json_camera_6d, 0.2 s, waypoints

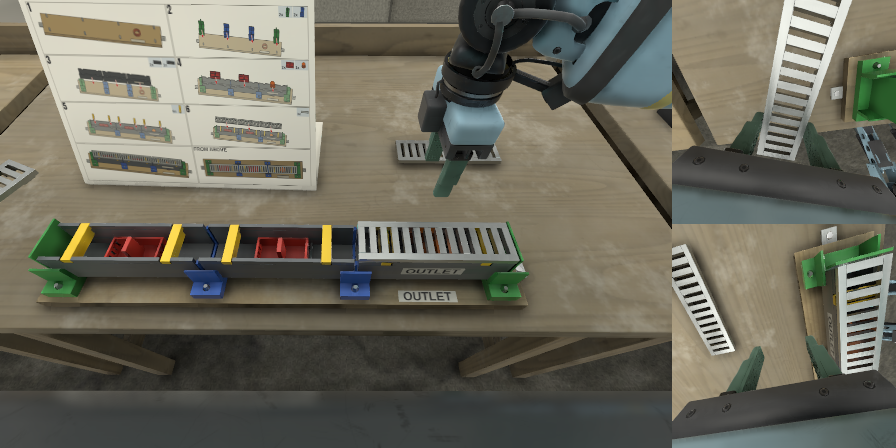R 145 -76 424, 0 56 83, -1 83 -56, 59. L -524 17 373, 0 56 83, 92 32 -21, 55. Base. Head 0 56. Camera 416, 0 -56 -83
{"right": {"position": [0.145, -0.076, 0.424], "rotation": [1.000, 0.005, -0.006, -0.007, 0.826, -0.564], "gripper": 0.059}, "left": {"position": [-0.524, 0.017, 0.373], "rotation": [0.381, -0.763, 0.522, 0.924, 0.318, -0.211], "gripper": 0.055}, "base": [0.000, 0.000, 0.000], "head": [0.000, 0.978]}

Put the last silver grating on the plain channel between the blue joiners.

{"right": {"position": [0.152, -0.111, 0.462], "rotation": [1.000, 0.005, -0.006, -0.008, 0.832, -0.555], "gripper": 0.067}, "left": {"position": [-0.504, 0.001, 0.354], "rotation": [0.521, -0.704, 0.482, 0.853, 0.434, -0.289], "gripper": 0.045}, "base": [0.000, 0.000, 0.000], "head": [-0.003, 0.978]}
